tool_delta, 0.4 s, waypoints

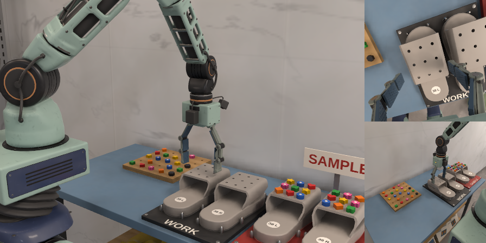R 52 421 1140, 0 100 -1, 76 -1 -65, 108. Base. Camera 536, 0 25 97, 100 1 0

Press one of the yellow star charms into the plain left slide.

R527460490500500532448 B500500500
